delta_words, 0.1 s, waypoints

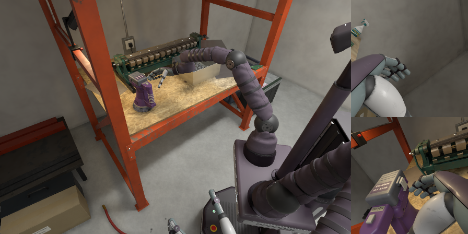R -148 718 1105, -71 50 -50, -58 0 82, 114, tips 15 -25 137, 21 109 141, 4 110 140, -13 110 136, -28 111 118. L 43 508 207, -60 -8 79, 79 10 61, 114, tips 15 24 137, 21 -109 141, 4 -109 141, -13 -110 136, -28 -111 118. Camera 922, -1 68 73, 100 1 0

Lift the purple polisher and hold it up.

R left 20 down 48 away 35 tipnear 9 tipleft 13t500500500i500500500m500500500r500500500 L away 1
